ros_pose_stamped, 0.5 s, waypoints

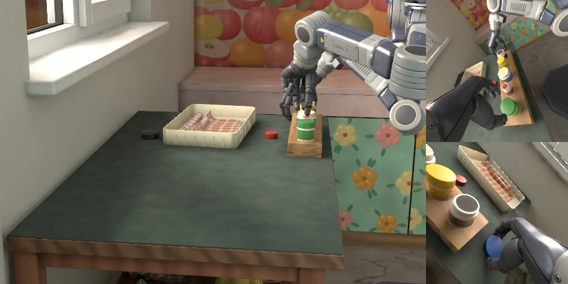R 380 -188 796, 0 0 -100, 97 24 0, 47, tips 15 14 124, 24 75 125, 7 76 125, -10 43 56, -22 41 51. L 367 165 899, 0 0 -100, -28 96 0, 46, tips 15 -16 125, 24 -77 126, 6 -77 125, -10 -40 66, -21 -39 60. Base. Camera 368 1914 1278, 12 -96 -26, -99 -13 0
right_pose: {position: {x: 0.3798, y: -0.1878, z: 0.7960}, orientation: {x: 0.615, y: 0.789, z: 0.000, w: 0.001}}
right_gripper: {position: 0.0469}
right_thumb: {thumb_x: 0.0149, thumb_y: 0.0135, thumb_z: 0.1242}
right_index: {index_x: 0.0238, index_y: 0.0753, index_z: 0.1251}
right_middle: {middle_x: 0.0068, middle_y: 0.0756, middle_z: 0.1251}
right_ring: {ring_x: -0.0104, ring_y: 0.0428, ring_z: 0.0557}
right_little: {little_x: -0.0219, little_y: 0.0414, little_z: 0.0508}
left_pose: {position: {x: 0.3667, y: 0.1652, z: 0.8985}, orientation: {x: 0.140, y: -0.990, z: 0.000, w: 0.001}}
left_gripper: {position: 0.0457}
left_thumb: {thumb_x: 0.0150, thumb_y: -0.0162, thumb_z: 0.1246}
left_index: {index_x: 0.0239, index_y: -0.0769, index_z: 0.1255}
left_middle: {middle_x: 0.0061, middle_y: -0.0770, middle_z: 0.1252}
left_ring: {ring_x: -0.0099, ring_y: -0.0404, ring_z: 0.0662}
left_little: {little_x: -0.0209, little_y: -0.0387, little_z: 0.0597}
base: {forward: 0.0000, left: 0.0000, turn_left: 0.000}

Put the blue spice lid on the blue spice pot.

right_pose: {position: {x: 0.3799, y: -0.1874, z: 0.8372}, orientation: {x: 0.615, y: 0.789, z: 0.000, w: 0.001}}
right_gripper: {position: 0.0304}
right_thumb: {thumb_x: 0.0187, thumb_y: 0.0501, thumb_z: 0.1148}
right_index: {index_x: 0.0218, index_y: 0.0587, index_z: 0.1216}
right_middle: {middle_x: 0.0059, middle_y: 0.0579, middle_z: 0.1189}
right_ring: {ring_x: -0.0104, ring_y: 0.0428, ring_z: 0.0567}
right_little: {little_x: -0.0219, little_y: 0.0414, little_z: 0.0518}
left_pose: {position: {x: 0.4217, y: 0.1585, z: 0.9054}, orientation: {x: 0.225, y: -0.974, z: 0.000, w: -0.001}}
left_gripper: {position: 0.0558}
left_thumb: {thumb_x: 0.0150, thumb_y: -0.0112, thumb_z: 0.1246}
left_index: {index_x: 0.0239, index_y: -0.0819, index_z: 0.1255}
left_middle: {middle_x: 0.0061, middle_y: -0.0821, middle_z: 0.1252}
left_ring: {ring_x: -0.0101, ring_y: -0.0404, ring_z: 0.0658}
left_little: {little_x: -0.0210, little_y: -0.0391, little_z: 0.0594}
base: {forward: 0.0000, left: 0.0002, turn_left: 0.000}
